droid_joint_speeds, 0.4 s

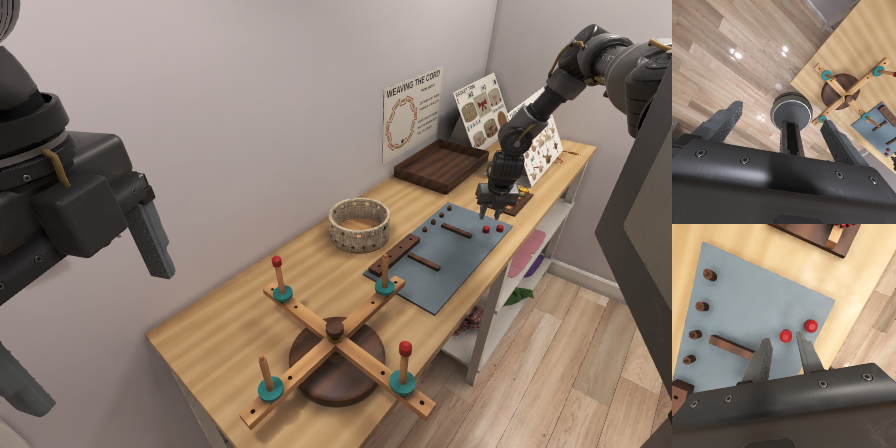R joints 67 92 -128 96 -28 -19 -8, 198 -701 875, 4 -25 -97, -99 -15 0, 35. L joints 134 15 -131 74 -78 48 139, 587 236 1352, 0 0 -100, 0 -100 0, 110. Torso joints 894. Camera 367 357 1552, 25 -78 -58, -96 -28 -5

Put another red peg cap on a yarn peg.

[-0.62, -0.27, 0.25, -0.25, 0.34, 0.06, 0.12, 0.68, 0.01, 0.01, 0.01, 0.02, 0.00, -0.01, 0.01, 0.00, -0.002]
